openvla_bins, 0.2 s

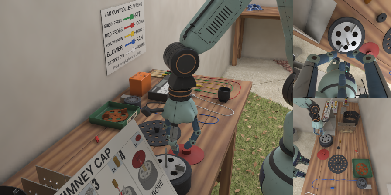R 91 134 826, 3 91 42, 40 -39 83, 29, tips 0 -23 146, 20 11 147, -19 11 146. Base. Camera 618, -4 -91 -42

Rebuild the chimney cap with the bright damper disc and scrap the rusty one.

108 114 131 128 108 120 55 128 128 128 128 128 128 128 128 128 128 128 128
